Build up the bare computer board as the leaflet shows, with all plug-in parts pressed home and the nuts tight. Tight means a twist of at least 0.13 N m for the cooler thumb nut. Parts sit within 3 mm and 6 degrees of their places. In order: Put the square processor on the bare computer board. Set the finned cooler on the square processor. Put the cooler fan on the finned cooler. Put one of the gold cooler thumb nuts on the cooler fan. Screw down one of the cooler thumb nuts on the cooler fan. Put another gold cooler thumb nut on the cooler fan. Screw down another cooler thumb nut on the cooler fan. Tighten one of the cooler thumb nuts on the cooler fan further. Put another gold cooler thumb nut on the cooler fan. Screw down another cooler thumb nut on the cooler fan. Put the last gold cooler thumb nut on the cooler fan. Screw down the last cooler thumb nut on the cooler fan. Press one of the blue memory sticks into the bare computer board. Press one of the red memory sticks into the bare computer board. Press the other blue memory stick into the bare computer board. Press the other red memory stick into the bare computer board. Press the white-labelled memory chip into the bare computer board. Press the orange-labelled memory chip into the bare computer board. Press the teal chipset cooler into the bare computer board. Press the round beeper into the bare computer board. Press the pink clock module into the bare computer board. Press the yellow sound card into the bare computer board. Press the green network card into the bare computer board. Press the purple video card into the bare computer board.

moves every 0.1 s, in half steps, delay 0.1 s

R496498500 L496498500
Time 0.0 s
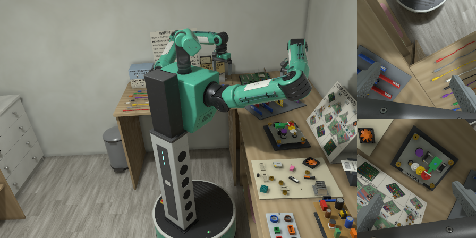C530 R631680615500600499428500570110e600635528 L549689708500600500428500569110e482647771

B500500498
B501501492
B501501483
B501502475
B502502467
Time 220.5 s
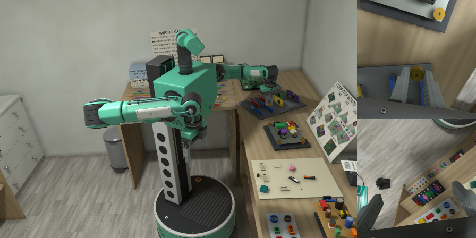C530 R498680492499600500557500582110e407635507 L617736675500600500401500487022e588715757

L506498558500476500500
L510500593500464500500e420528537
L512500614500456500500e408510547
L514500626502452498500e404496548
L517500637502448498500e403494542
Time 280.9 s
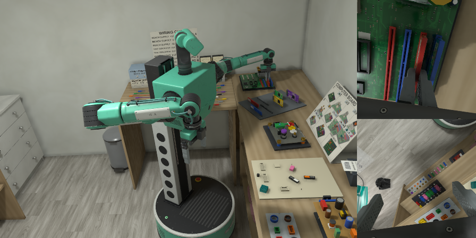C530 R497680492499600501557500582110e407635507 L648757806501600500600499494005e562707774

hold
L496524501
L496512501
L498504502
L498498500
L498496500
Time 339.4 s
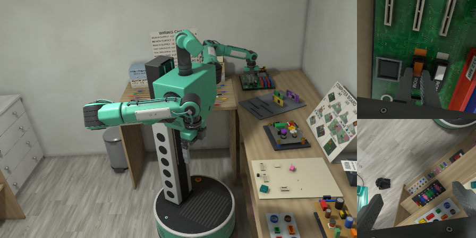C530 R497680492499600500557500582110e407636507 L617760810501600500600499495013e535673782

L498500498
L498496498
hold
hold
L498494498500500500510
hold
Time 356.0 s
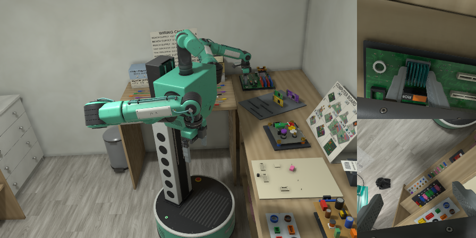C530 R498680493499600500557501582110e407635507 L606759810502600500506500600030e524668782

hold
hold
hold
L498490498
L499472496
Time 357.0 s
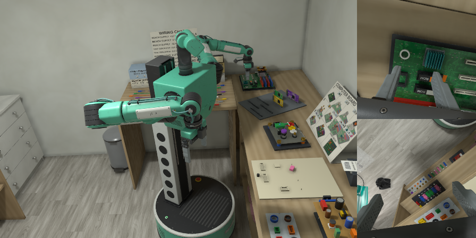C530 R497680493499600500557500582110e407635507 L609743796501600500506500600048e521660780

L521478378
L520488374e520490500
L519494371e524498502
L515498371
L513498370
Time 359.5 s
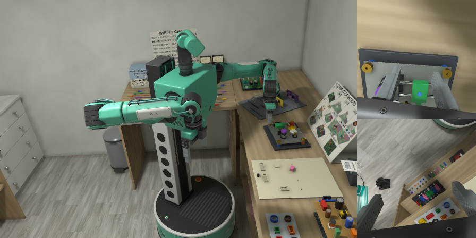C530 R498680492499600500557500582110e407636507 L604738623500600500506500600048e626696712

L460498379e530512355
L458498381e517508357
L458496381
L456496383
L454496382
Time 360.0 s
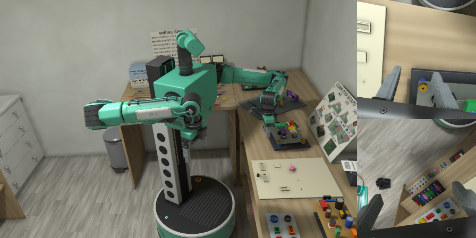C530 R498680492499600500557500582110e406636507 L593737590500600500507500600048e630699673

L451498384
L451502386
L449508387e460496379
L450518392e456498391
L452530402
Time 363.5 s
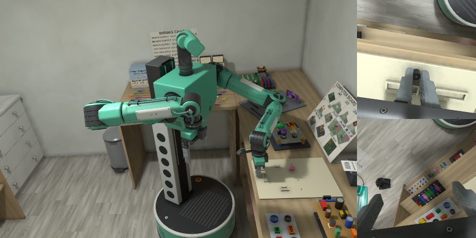C530 R497680492499600500557500582110e406636508 L572762546501600499507501600011e612710630

L506436513
L512420526
L524418549
L538426574
L548444594e548474584
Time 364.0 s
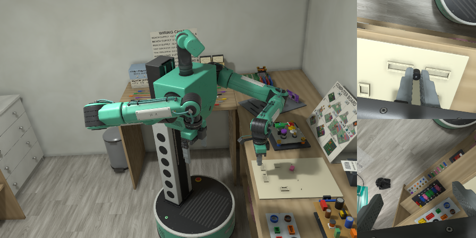C530 R497680492499600500557500582110e406636508 L576744553501600499507501600011e619701638

L552462609e547480600
L553480615e541490611
L550490619
L548498620
L548500620
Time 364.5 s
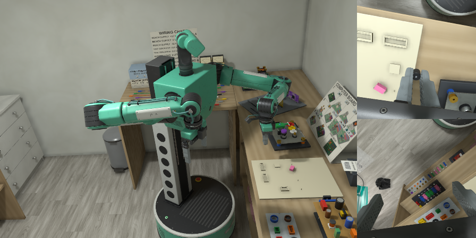C530 R498680492499600500557500582110e406636508 L590736582501600498507502600011e630699669

L546500622
L543500623
L541500625
L537500624e477480640
L533500624e467474642
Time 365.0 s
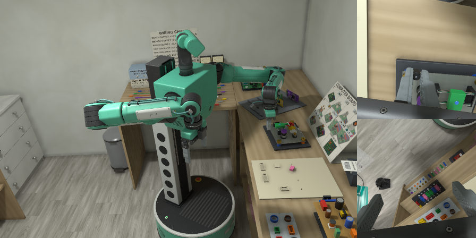C530 R498680492499600500557500582110e406636507 L602736614501600499507501600011e628696707

L533498624
L531498625
L527498625
L523500626
L521498625
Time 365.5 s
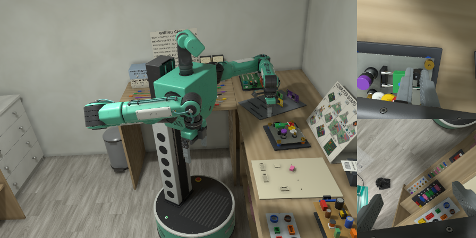C530 R498680492499600500557500582110e406636507 L610736648501600499507501600011e610687745

L519498625
L516498627
L514498626
L510498626e380444568
L506498627502498500500e378450558
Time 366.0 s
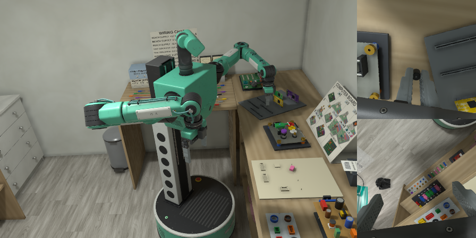C530 R498680492499600500557500582110e407636507 L615736679501600499507501600011e585675767

L506498627e380454546
L502498628e385456533
L500498628e393462522
L496498627e400472515
L494498627e405474510
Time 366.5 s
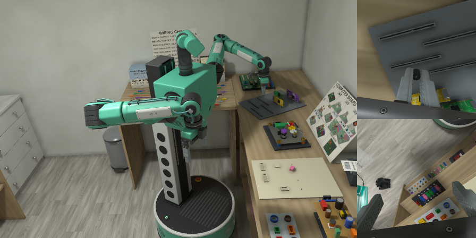C530 R498680492499600500557500582110e407636507 L616736717501600499506501600011e547661780

L492498627e416478504
L488500626e423486501
L486498625e431490498
L484498625e442492496
L482500627e452496496
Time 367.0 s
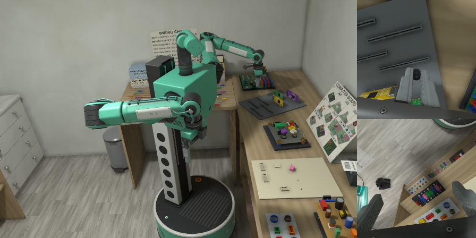C530 R498680492499600500557500582110e407636507 L613736751501600499506501600011e527657780

L478504626e458502497
L476512624502500500500e466506498
L475522619e474514499
L477540606
L479554586
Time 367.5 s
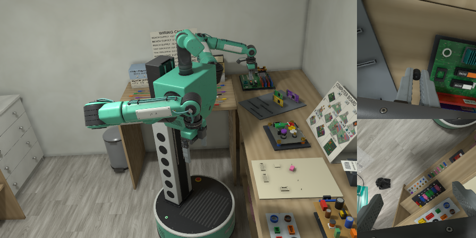C530 R498680492499600500557500582110e407636507 L608740784500600499506501600011e518660780

L486560558
L492558533
L495546515
L497530506
L500514500
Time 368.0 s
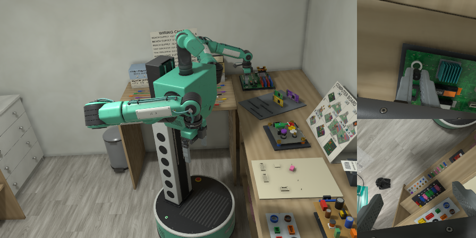C530 R498680493499600500557500582110e407636507 L605755796500600500506500600011e520665781

L500504498
hold
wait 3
L498498498
hold
hold
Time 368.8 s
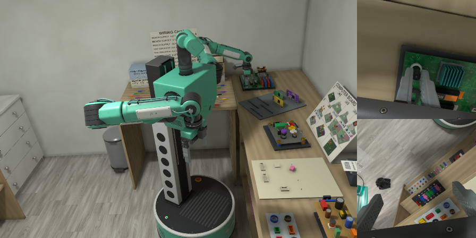C530 R498680493499600500557500582110e407636507 L605756795500600500506500600011e521665781

hold
L498506500
L498514500
L500516500
L500516500
hold
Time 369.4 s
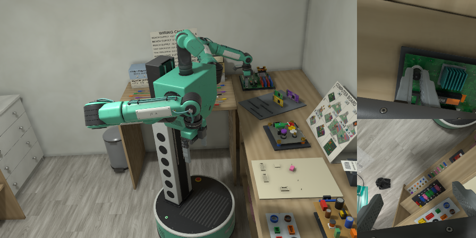C530 R498680492499600500557500582110e407636507 L605759795500600500506500600011e521666781

hold
hold
L498506498
L498510498
L498514498
L498518498
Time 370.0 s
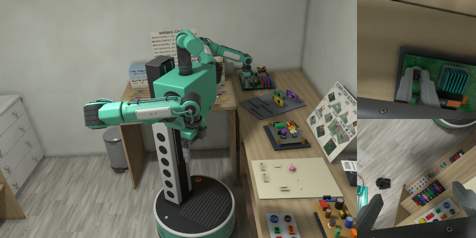C530 R497680492499600500557500582110e407636507 L605760795501600501506499600011e522666781

L496518497
hold
L496518497498500502500
hold
L496516497
L496510497
L496504497
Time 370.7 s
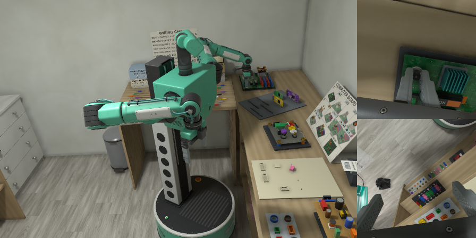C530 R497680492499600500557500582110e407636507 L605760795502600501506499600011e522666781

L498498498
L496496497
hold
hold
L496496497500500500523
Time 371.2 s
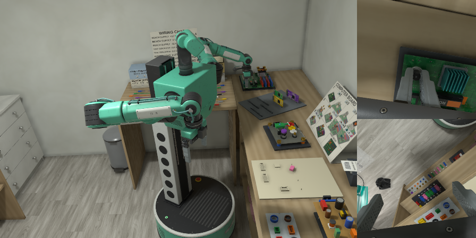C530 R498680493499600500557500582110e407636507 L605760795501600500506500600011e521666781

hold
hold
hold
L500488500e498502500
L500468500e492496499
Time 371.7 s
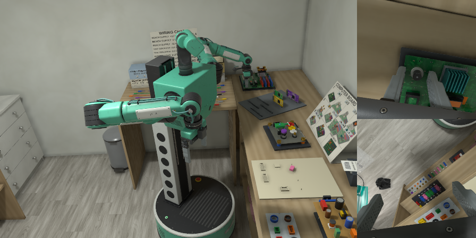C530 R498680493499600500557500582110e407636507 L605759795501600500506500600034e521666781

L501450484e489482496
L500440455500496500500e487472494
L503442423500492500500e487472494
L504452397498490500500e491474494
L505468381498490500500e503480496
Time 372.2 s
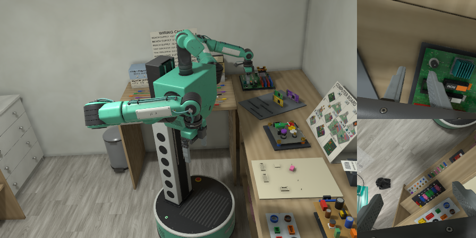C530 R497680492499600500557500582110e407635507 L606745780501600500501500600034e517659779

L504480375500490502500e516486499
L506488373500488502500e528492503
L506494373498486500500
L506496373498486500500
L504496371498486500500
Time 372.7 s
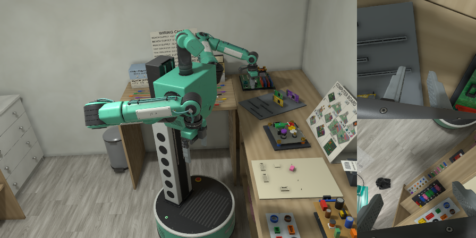C530 R498680492499600500557500582110e407636507 L607742746501600500490500599034e526656780

L504494371498486500500e570514504
L504494373498484500500e581522502
L506494375500482500500e598528499
L504496375500482502500e611534493
L506496373498482500500e621538483
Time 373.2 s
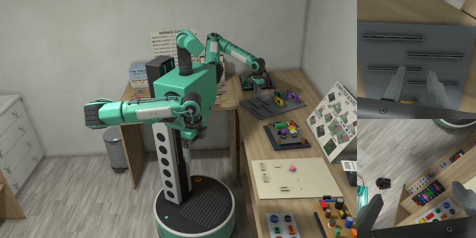C530 R498680492499600500557500582110e407635507 L609740711501600501475499597034e550662779

L504496373498480500500e627546474
L504494373498480500500
L504494375500480500500
L504494375500480500500
L504494373498480500500
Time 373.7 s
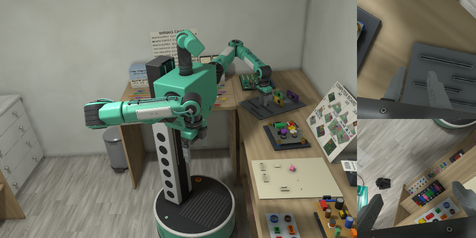C530 R498680492499600500557500582110e407636507 L610739677501600501457500591034e588676766

L504494373498478500500
L504494375500478500500e616552384
L504494375500480500500e604544372
L504494373498482500500e590534370
L504494375498482500500
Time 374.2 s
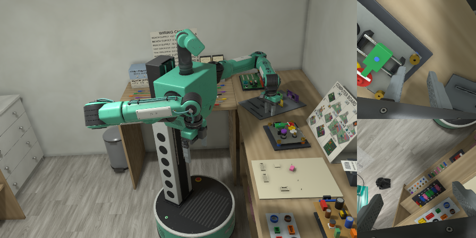C530 R498680492499600500557500582110e407636507 L612738642500600500441500581034e617690734

L504494375500482500500
L504494375500482500500
L504494375498484500500
L504494375498484498500
L504494375498486498500e519504371
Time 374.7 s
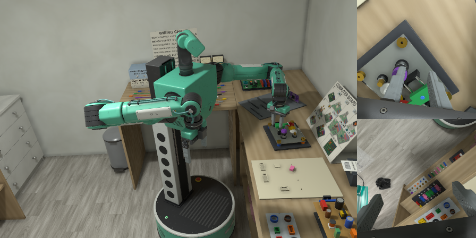C530 R498680492499600500557500582110e407636508 L613736611500600501430499571034e629695705

L506496375498486500500e508500372
L506496375498486500500e500496372
L506500375498488500500
L508504375498490498500
L508518384498490498500
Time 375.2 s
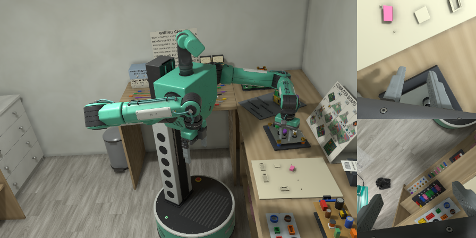C530 R498680492499600500557500582110e406636508 L614736576500600501421499562034e631695670

L506536395498490500500
L506552420498492500500
L505558448
L505552474496498497500e488516478
L503542492e493516493
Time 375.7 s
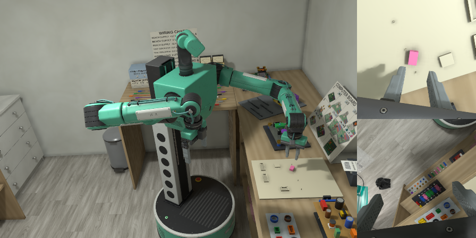C530 R498680492499600500557500582110e406636508 L615748553500600501417499556034e623699646

L502524500e496512497
hold
hold
hold
hold
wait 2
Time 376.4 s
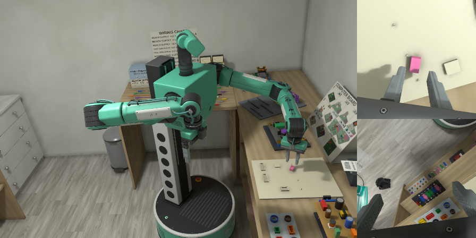C530 R497680492499600500557500582110e406636508 L616752552501600500417500556034e623701645

L499500506
hold
hold
hold
L502526500500498500500
L504552501500496500500
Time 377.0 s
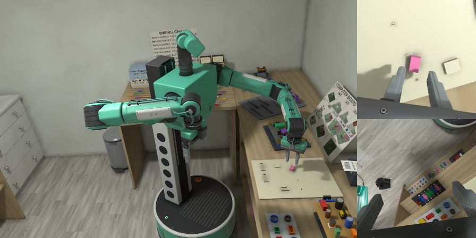C530 R497680492499600500557500582110e406636508 L616753553501600500417501556034e623702645

L502548500
L502526500
L500512502
hold
hold
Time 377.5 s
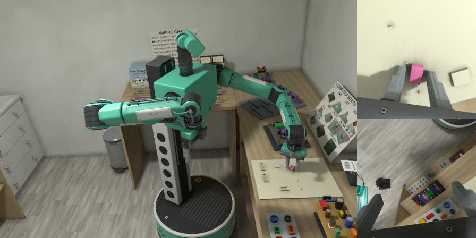C530 R498680492499600500557500582110e406636508 L616762552500600500416500554034e621706645

hold
L500498502498500500465
hold
hold
hold
L499486504
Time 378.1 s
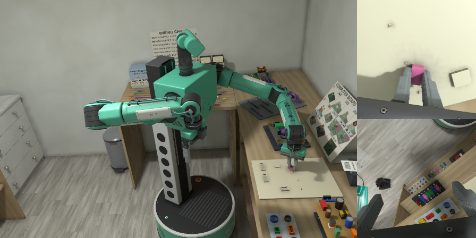C530 R498680492499600500557500582110e406636508 L616762552501600499416501554016e621706646

L499468504
L501444506
L500422512e512460502
L499410526502502500500e516454513
L500408547502504500500e521456532
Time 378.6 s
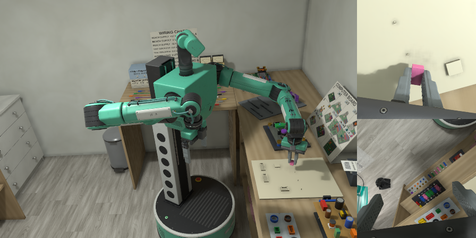C530 R498680492499600500557500582110e406636508 L616751553501600499416501554016e623701647

L501420573500506500500
L501438598500508500500
L502460614500510502500
L502480624502512502500
L500494628502512502500e512498618
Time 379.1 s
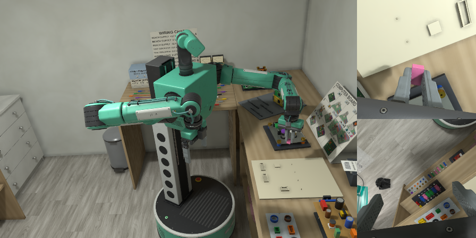C530 R498680492499600500557500582110e406636508 L617733574501600499420502560016e630694665

L500504628502512500500
L501508630502514500500
L501508630502514502500
L501508630502516502500
L501508630500516500500
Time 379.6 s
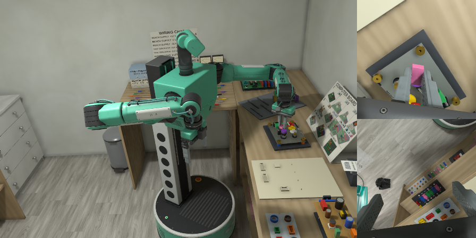C530 R497680492499600500557500582110e406636507 L617733608501600499428501569016e630693699

L500508628500516500500
L500506628502518502500
L500506628502520502500
L502506628500520500500
L502506626500518500500
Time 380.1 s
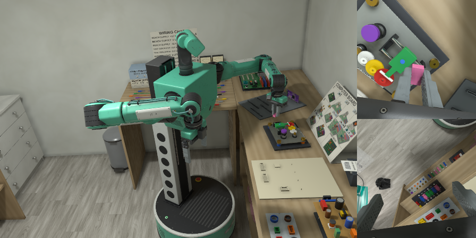C530 R498680492499600500557500582110e406636507 L618735642500600499440501580016e617690735

L500506626502518500500
L500506626502520500500
L500504626500522500500
L502504626500520500500e382448581
L500506626500520500500e381452564
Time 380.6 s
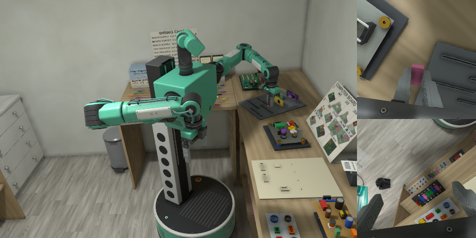C530 R498680492499600500557500582110e407636507 L618737680500600499458501591016e583674769

L500506626500520500500e386456549
L500504626502520500500e392458538
L502504626500520500500e396460528
L500506626500518500500e405470520
L502506626502518498500e416476514
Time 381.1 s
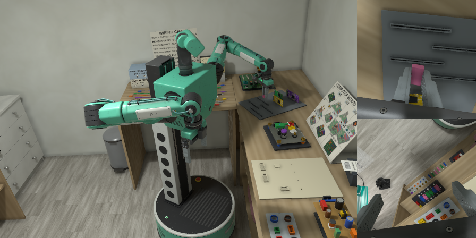C530 R498680492499600500557500582110e407636507 L619739714500600499475501597016e553663779

L500506626502518498500e426478507
L500506626500516500500e437482503
L500504626500516500500e445492502
L500504626502514500500
L500506626502514498500
